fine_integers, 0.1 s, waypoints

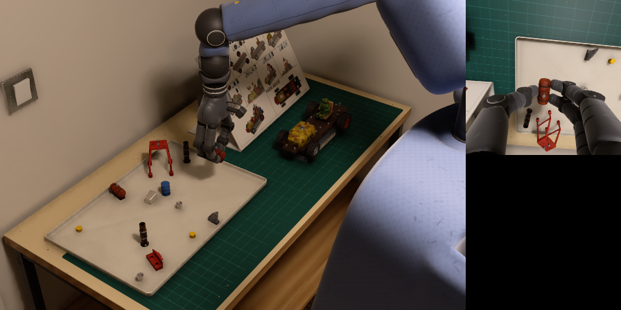R 845 -193 120, 0 1 -100, -32 95 1, 17, tips 0 -19 177, 15 21 178, -15 20 178. Base. Camera -299 648 1151, 63 -50 -59, -62 -78 -1
84507,-19254,12024,-5092,30943,95,1711,0,-1930,17677,1517,2108,17782,-1517,1954,17823,0,0,0

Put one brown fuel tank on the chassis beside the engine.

84433,-29594,13674,4514,31108,-32,267,0,-1045,17397,1517,1516,17590,-1517,1234,17646,1,-7,0
